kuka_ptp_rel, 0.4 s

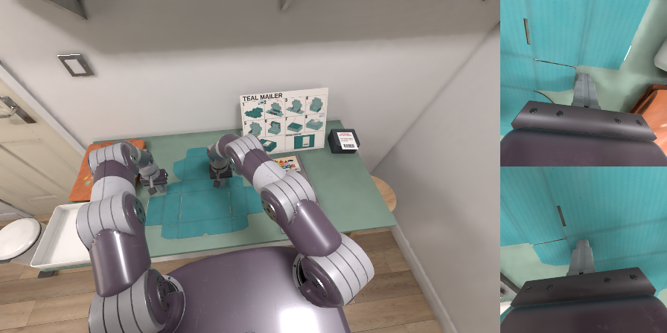R joints -24 75 10 56 0 39 27, 529 25 15, 0 0 -100, 5 100 0, 0. L joints 13 70 14 60 -1 35 -15, 545 302 12, 0 1 -100, 4 100 1, 0. Torso joints 760. Base. Head -10 54. Camera 14 -11 846, 57 -10 -81, -17 -98 0

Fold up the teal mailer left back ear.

R: GRIP(0.1)
L: PTP_REL {A1 -0.98, A2 -0.92, A3 0.48, A4 0.94, A5 -0.03, A6 -0.50, A7 1.01}
